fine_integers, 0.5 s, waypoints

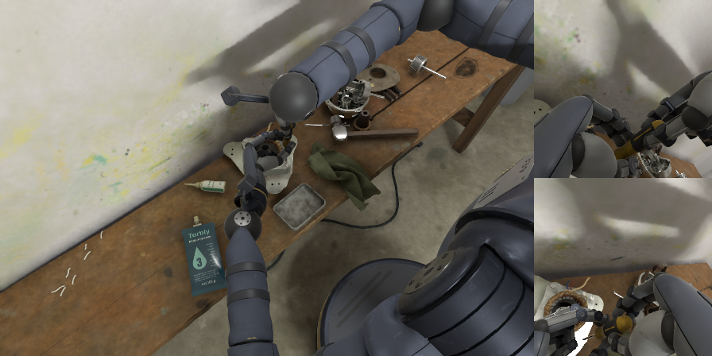R 491 62 191, 0 0 -100, 66 -75 0, 14, tips 15 31 124, 23 61 125, 6 60 125, -10 43 56, -22 42 51. L 494 68 149, -3 -100 -8, -100 3 0, 16, tips 15 -29 125, 24 -60 126, 7 -60 126, -10 -40 66, -22 -39 59. Base. Camera 137 405 783, 41 -33 -85, -66 -75 -3
49064,6157,19143,-29391,-10998,-31,1420,1471,3100,12389,2348,6074,12505,580,5968,12491,-1022,4298,5591,-2195,4190,5077,49359,6813,14909,12427,-12794,11517,1630,1479,-2886,12480,2383,-5999,12583,664,-6033,12577,-991,-4025,6565,-2155,-3906,5928,0,0,0

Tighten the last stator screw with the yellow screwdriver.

49087,6179,19041,-29392,-10992,-37,8,1757,4114,12182,2267,5595,12354,569,5544,12331,-1058,4248,5571,-2127,4109,5145,49285,6768,14874,12427,-12808,11489,52,1579,-4386,12080,2274,-5392,12335,596,-5516,12246,-985,-4018,6022,-1992,-3912,5496,-2,12,3
